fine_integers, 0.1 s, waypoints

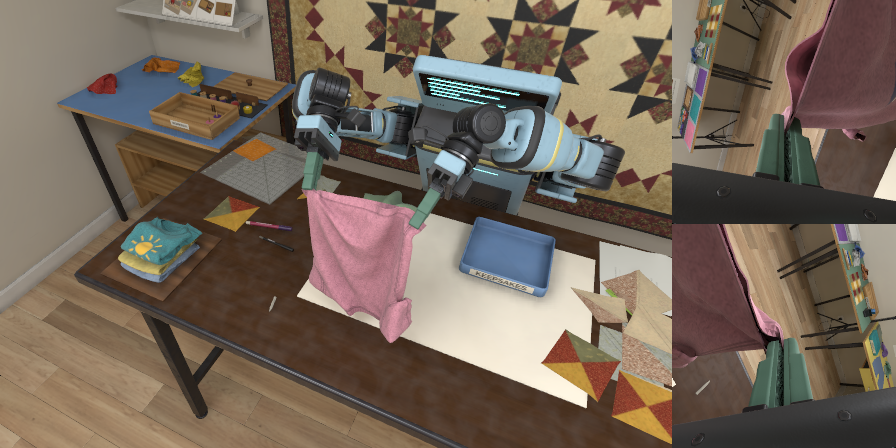R 691 -213 382, 80 21 -56, 59 -11 80, 3. L 688 6 373, 78 -21 -59, -62 -10 -78, 3. Base. Camera 1265 152 900, -65 -35 -68, -46 89 -1
69094,-21261,38178,17123,17126,11074,279,68818,622,37292,-17338,17377,-10834,268,0,0,0

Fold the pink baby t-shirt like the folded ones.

70211,-21627,37655,17152,17185,10971,608,69880,223,37282,-17349,17380,-10828,0,-2,11,-1
